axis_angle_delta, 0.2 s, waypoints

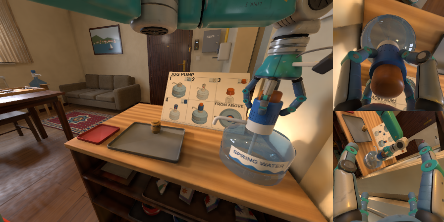R 252 -195 523, 63 60 -50, 73 -68 10, 126, tips 0 -73 123, 72 0 123, 0 72 123, -72 0 123. L 534 -1 193, 0 0 -100, -97 24 0, 53, tips 0 33 123, 34 0 123, 0 -34 123, -33 0 123. Head 35 22. Camera 153 54 295, 76 54 -37, 58 -82 0

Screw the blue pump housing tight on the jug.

right position: 0.0 0.0 0.0
left position: -0.1 -0.1 -0.1; rotation: 0.05 -0.02 -1.00 1.5; gripper: 3.8; thumb: 0.0 -0.5 -0.1; index: -0.8 0.0 -0.1; middle: 0.0 0.8 -0.2; ring: 0.7 0.0 -0.1
